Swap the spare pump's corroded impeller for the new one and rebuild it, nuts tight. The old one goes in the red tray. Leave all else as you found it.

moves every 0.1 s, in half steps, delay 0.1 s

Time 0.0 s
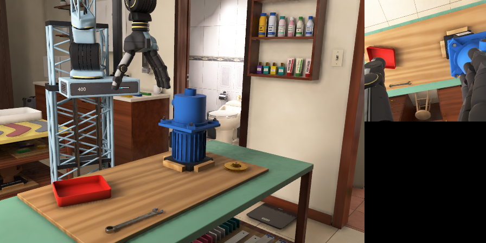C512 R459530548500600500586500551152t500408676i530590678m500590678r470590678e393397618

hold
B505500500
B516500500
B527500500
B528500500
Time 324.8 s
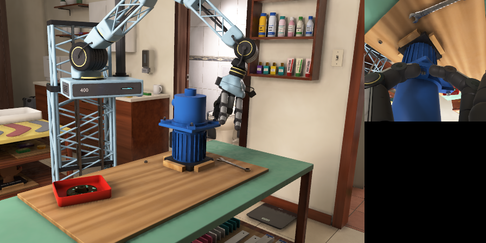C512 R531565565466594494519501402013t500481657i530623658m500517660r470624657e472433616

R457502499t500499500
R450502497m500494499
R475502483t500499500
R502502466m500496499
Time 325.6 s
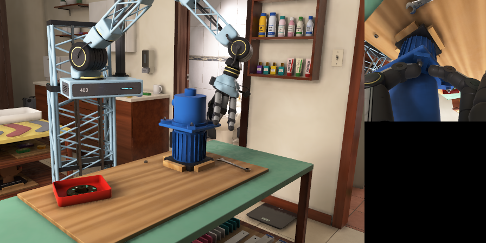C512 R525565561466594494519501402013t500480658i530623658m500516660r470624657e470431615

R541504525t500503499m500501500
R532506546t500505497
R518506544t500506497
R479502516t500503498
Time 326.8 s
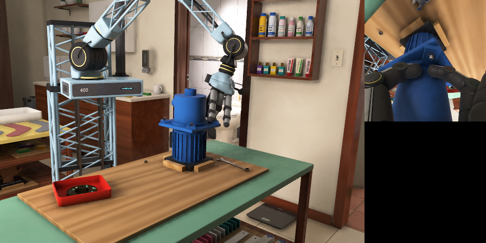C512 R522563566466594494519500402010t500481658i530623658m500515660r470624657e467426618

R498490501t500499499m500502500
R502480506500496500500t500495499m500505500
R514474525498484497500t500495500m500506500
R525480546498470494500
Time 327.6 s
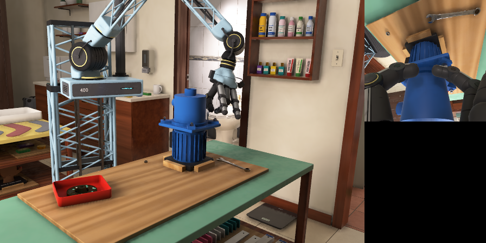C512 R529561579475595484546497411022t500476658i530623658m500522660r470624657e464421626

R485566556500454490500
R465570551503456490500
R449572545503456490500
R439574538503456490500
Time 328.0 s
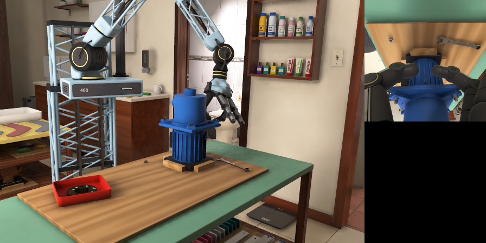C512 R527574592487597477573494432023t500476658i530623658m500522660r470624657e464419630

R433574537504456492500
R435574536505458494500
R438570534505460494500
R444564532505464494500
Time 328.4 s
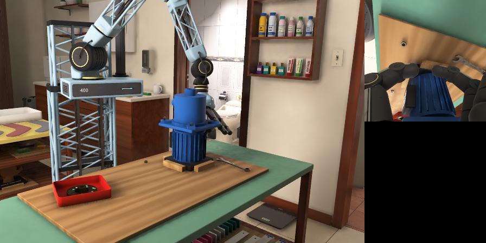C512 R515589600500598478590491458023t500476658i530623658m500522660r470624657e465419632

R458546524504472495500
R474530515503482498500
R488514507502492499500
hold
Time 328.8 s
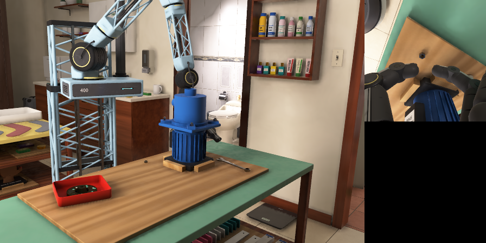C512 R506600605508598482597488478023t500476658i530623658m500522660r470624657e470422637

hold
hold
R502508499
R503518500
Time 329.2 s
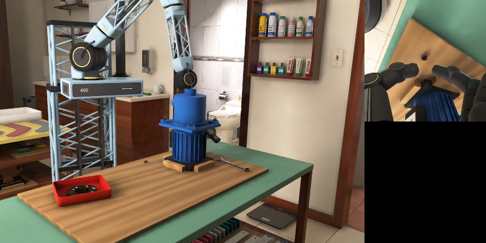C512 R506600605508598482597488479023t500476658i530623658m500522660r470624657e470422638

R504530502
R502532503502502499500
R502528503
R501520502
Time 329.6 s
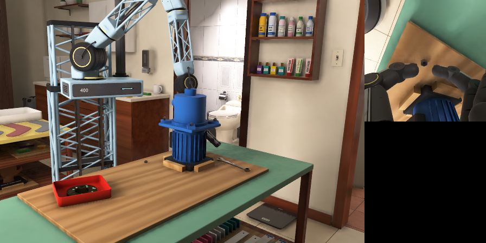C512 R506606606508598482597488478023t500476658i530623658m500522660r470624657e475426639

R502510499
hold
Rt500499501
hold
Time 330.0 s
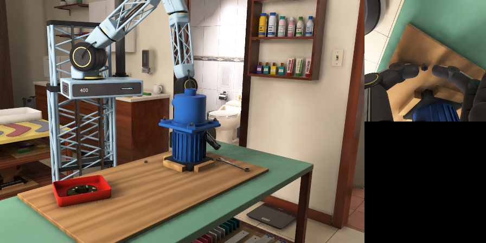C512 R506608606508598483597488478022t500477657i530623658m500522660r470624657e477428639

Rt500502501m500498500
Rt500504501m500495500
hold
Rt500503501m500495500
Rt500502501m500495500
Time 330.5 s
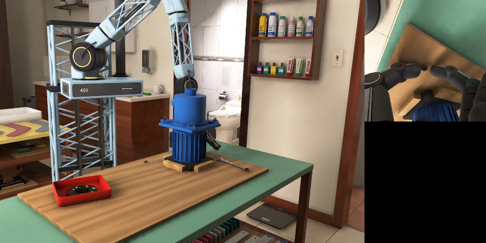C512 R506608606508598483597488478015t500480656i530623658m500518660r470624657e477428639

R500502500t500502501m500495500
Rt500502501m500495500
Rt500503501m500495500
Rt500503501m500495500
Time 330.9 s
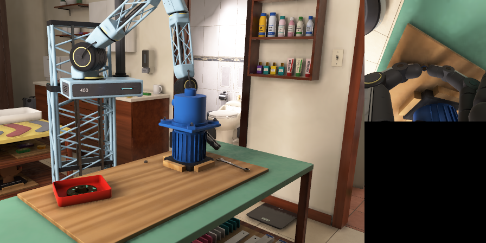C512 R506608606508598483597488478007t500482657i530623658m500513660r470624657e477428640

Rt500499500i500501499m500498499
Rt500501499i500498502m500496497r500497503
Ri500494505r500493506
Rt500503499i500492506m500495497r500491508
R500500500i500492506r500492507
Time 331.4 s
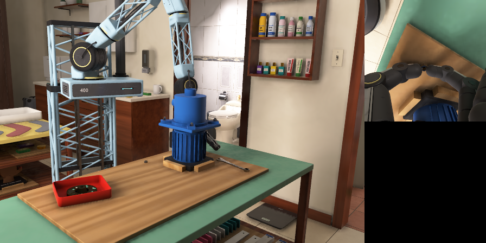C512 R506608606508598483597488478006t500482657i530620662m500512659r470621661e477428640

R500494500i500493505m500495499r500493505
R500486500i500492505r500495504
R499478498i500492505r500497502
R500462497t500502499m500497498r500497502
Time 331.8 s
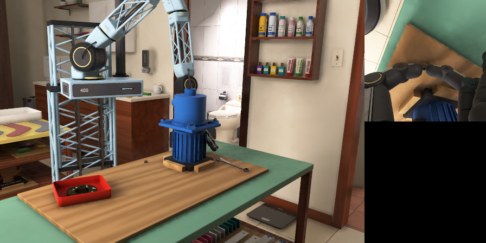C512 R506606606508598483597488478006t500482657i530610668m500511660r470612667e476427640

R500446497500498500500m500498498r500500499
R499426496500494500500i500501499r500501499
R497410492500492500500i500502498r500500499
R497400490500490500500i500503498r500499501
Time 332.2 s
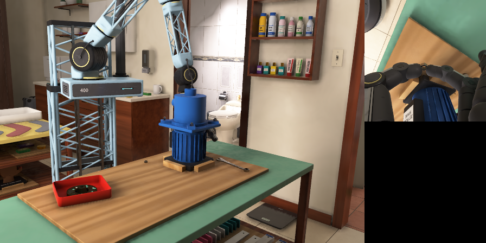C512 R507594605509598482597487481006t500482657i530606670m500511660r470611667e466419635

R498398487501490502500
R497402480501490502500m500497499r500499501
R496408471501492502500t500503499i500499501m500496499r500498501
R492414459501492502500i500496502m500496498r500498501
